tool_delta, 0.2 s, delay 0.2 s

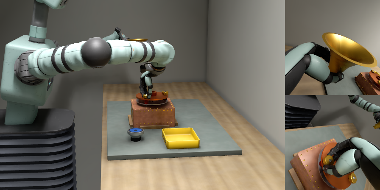R 15 385 1502, 1 100 0, -43 0 90, 19, tips 13 25 104, 20 57 105, 5 55 104. L -22 285 1970, 9 31 -95, -100 0 -9, 28, tips 13 -18 104, 20 -59 105, 5 -59 105. Base. Camera 1363, 0 25 97, 100 1 0

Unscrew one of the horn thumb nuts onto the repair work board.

R500501499500500392484t501517494i499488497m500492497 L500501499500500500485t501486497i499506498m500507498 B500500500
